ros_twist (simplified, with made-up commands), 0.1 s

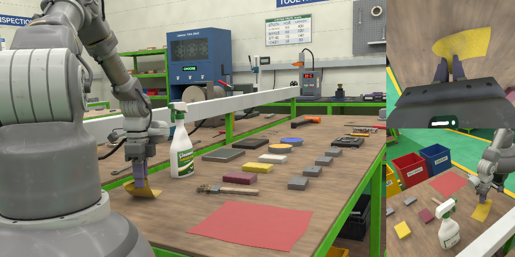R 497 238 909, 0 0 -100, 94 33 0, 15. Camera -303 -473 1213, 83 54 -14, 54 -84 -5

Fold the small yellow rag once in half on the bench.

twist: {linear: {x: -0.021, y: -0.072, z: 0.003}, angular: {x: 0.00, y: 0.00, z: 0.61}}
gripper: {position: 0.007}
